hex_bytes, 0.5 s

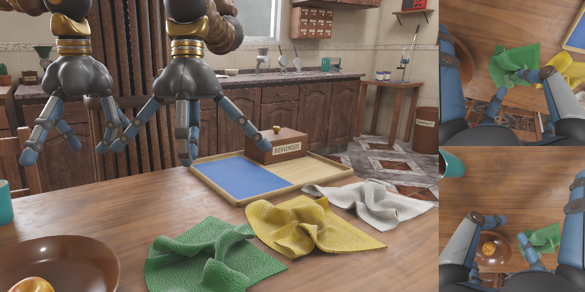R -277 190 610, 0 100 0, 96 0 -27, 42, tips 0 -30 179, 144 0 160, 0 31 179, -146 0 158. L -58 194 554, 0 99 -16, 8 16 98, 42, tips 0 31 179, 144 0 160, 0 -30 179, -146 0 157. Base. Camera 389, 0 30 95, 100 0 0

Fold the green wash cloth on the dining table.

800800800800800800C968008008008008008008008008008008008008028A992D75382E746C8F800800800800800800800800800800800800800800800
